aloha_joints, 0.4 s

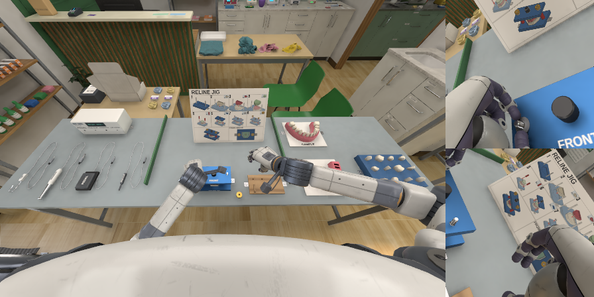R joints 40 60 -76 129 12 -49 48, 444 -145 147, 25 1 -97, 78 59 20, 39, tips 15 20 124, 23 73 125, 6 74 125, -10 40 66, -21 39 60. L joints -1 12 -35 118 -20 -86 50, 428 108 72, 0 0 -100, -96 -27 0, 7, tips 17 -31 107, 18 -62 108, 6 -44 64, -10 -42 58, -21 -41 52. Torso joints 871. Base. Head 0 54. Camera 123 0 713, 58 0 -81, 0 -100 0
[-0.017, 0.209, -0.605, 2.057, -0.341, -1.509, 0.874, 0.07, 0.017, -0.031, 0.107, 0.018, -0.062, 0.108, 0.006, -0.044, 0.064, -0.010, -0.042, 0.058, -0.021, -0.041, 0.052, 0.698, 1.046, -1.322, 2.259, 0.206, -0.853, 0.836, 0.41, 0.015, 0.020, 0.124, 0.023, 0.073, 0.125, 0.006, 0.074, 0.125, -0.010, 0.040, 0.066, -0.021, 0.039, 0.060, 0.871, 0.000, 0.000, 0.000, 0.002, 0.949]

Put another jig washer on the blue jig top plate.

[-0.012, 0.206, -0.605, 2.051, -0.338, -1.509, 0.872, 0.17, 0.016, -0.024, 0.107, 0.017, -0.068, 0.108, 0.006, -0.044, 0.066, -0.010, -0.042, 0.059, -0.021, -0.040, 0.053, 0.698, 1.046, -1.322, 2.259, 0.206, -0.853, 0.836, 0.41, 0.015, 0.019, 0.124, 0.023, 0.073, 0.125, 0.006, 0.074, 0.125, -0.010, 0.040, 0.067, -0.021, 0.039, 0.060, 0.871, 0.000, 0.000, 0.000, 0.003, 0.948]
